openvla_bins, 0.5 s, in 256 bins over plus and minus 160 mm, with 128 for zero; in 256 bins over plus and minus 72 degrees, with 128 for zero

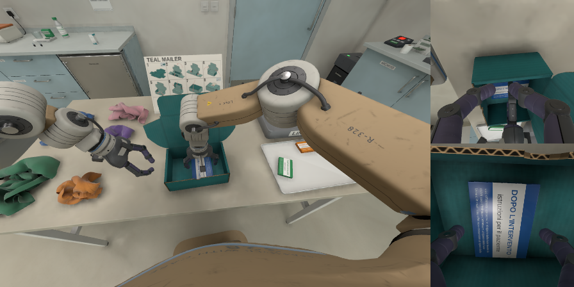R -58 89 609, -2 55 83, -99 12 -11, 98, tips 0 -58 146, 0 57 147. L -224 73 495, 40 45 80, -18 -82 55, 16, tips 0 17 146, 0 -16 146. Base. Head -10 50. Camera 560, 0 -64 -77

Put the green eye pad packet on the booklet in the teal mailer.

173 92 72 128 128 128 156 128 140 128 128 119 128 128 128 128 128 128 128 33 128 128 128 128 128 128 128 128 128 128 128
